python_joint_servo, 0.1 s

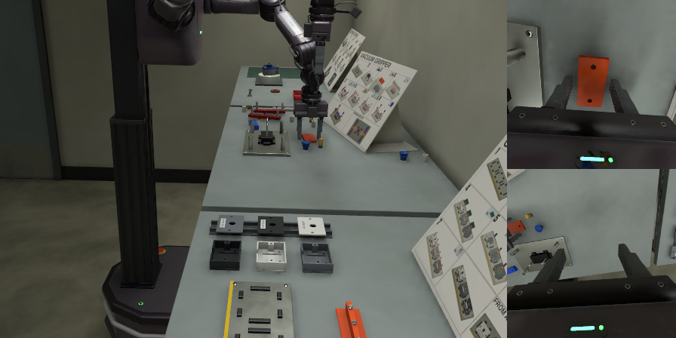R joints 147 45 -145 95 -79 35 130, 494 -350 1156, 0 0 -100, -10 -100 0, 79. L joints 91 -5 -123 66 -60 13 78, 510 -35 863, 0 0 -100, 100 7 0, 56. Torso joints 788. Base. Camera 341 -1742 1390, -1 93 -36, 100 2 2
right.servo_j([2.557, 0.787, -2.532, 1.651, -1.371, 0.612, 2.269])
right.gripper.move(0.079)
left.servo_j([1.584, -0.079, -2.140, 1.149, -1.040, 0.229, 1.357])
left.gripper.move(0.056)
torso.move(0.788)
base.move(0.000, 0.000, 0.000)

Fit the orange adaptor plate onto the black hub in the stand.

right.servo_j([2.557, 0.786, -2.532, 1.650, -1.370, 0.612, 2.269])
left.servo_j([1.582, -0.081, -2.142, 1.143, -1.040, 0.231, 1.354])
left.gripper.move(0.016)
